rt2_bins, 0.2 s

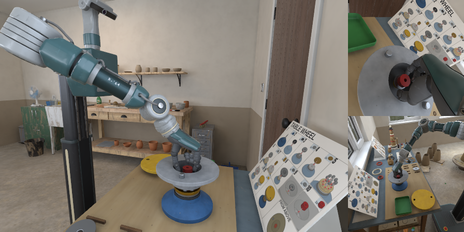R 586 -228 142, -2 -1 -100, 90 43 -2, 23, tips 15 20 124, 15 74 125, 6 43 73, -10 41 63, -22 40 57. Base. Camera 701 -738 400, -29 94 -17, 95 30 1

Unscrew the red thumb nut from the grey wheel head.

0 128 128 128 127 127 88 193 128 128 128 128 128 128 128 128 128 128 128 129 128 128 128 128 128 128
